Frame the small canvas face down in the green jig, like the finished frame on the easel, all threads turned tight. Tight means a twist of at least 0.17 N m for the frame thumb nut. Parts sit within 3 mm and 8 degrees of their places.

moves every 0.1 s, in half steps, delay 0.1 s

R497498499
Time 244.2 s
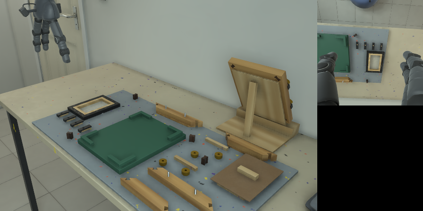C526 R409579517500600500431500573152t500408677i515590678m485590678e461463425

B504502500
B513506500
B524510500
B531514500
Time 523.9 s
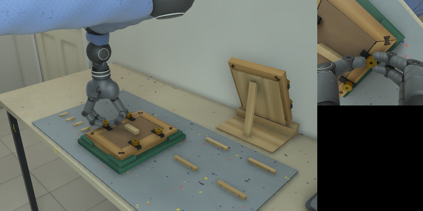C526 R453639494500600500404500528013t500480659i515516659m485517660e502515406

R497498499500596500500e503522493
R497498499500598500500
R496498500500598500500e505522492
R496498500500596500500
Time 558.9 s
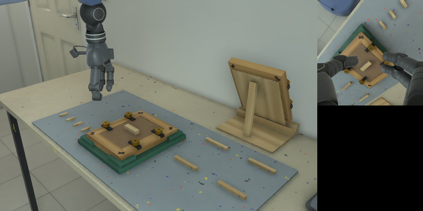C526 R452609494501600500508500600050t500463660i515536661m485536662e500490403

hold
hold
R496496500
hold
hold
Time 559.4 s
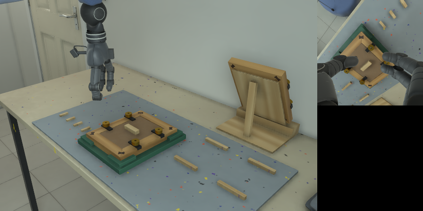C526 R452609494500600500509500600050t500463660i515535661m485536662e500490403

hold
hold
hold
hold
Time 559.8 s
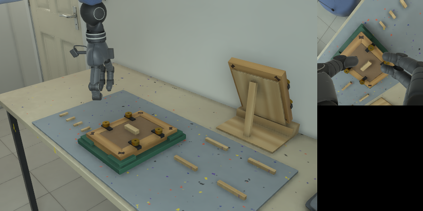C526 R452609494500600500508500600050t500463660i515535661m485536662e500490403

hold
hold
hold
hold
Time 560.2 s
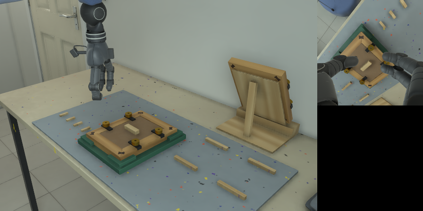C526 R452609494500600500508500600050t500463660i515535661m485536662e500490403

done
